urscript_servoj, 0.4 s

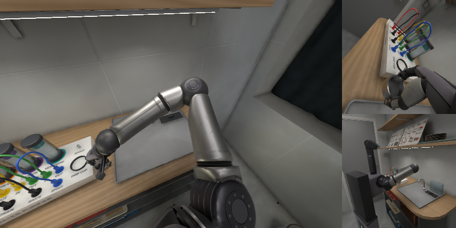R joints 119 37 61 123 -108 -44 56, 441 24 937, -1 0 -100, 78 63 -1, 48, tips 13 9 104, 20 70 105, 5 69 105, -8 36 48. Torso joints 735. Base. Head -43 45. Camera 111 -56 1411, 52 -48 -70, -68 -74 0
servoj([2.0716, 0.6532, 1.0651, 2.1426, -1.8787, -0.7629, 0.9794])
rq_move(104)
set_thumb([0.013, 0.009, 0.104])
set_index([0.020, 0.070, 0.105])
set_middle([0.005, 0.069, 0.105])
set_ring([-0.008, 0.036, 0.048])
set_torso([0.735])
set_base([0.000, 0.000, 0.0000])
set_head([-0.7424, 0.7798])

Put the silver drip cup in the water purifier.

servoj([1.9459, 0.3258, 1.1392, 1.6550, -1.7054, -0.7402, 0.8278])
rq_move(149)
set_thumb([0.013, 0.015, 0.104])
set_index([0.020, 0.066, 0.105])
set_middle([0.006, 0.066, 0.105])
set_ring([-0.008, 0.035, 0.049])
set_base([0.000, 0.000, 0.0001])
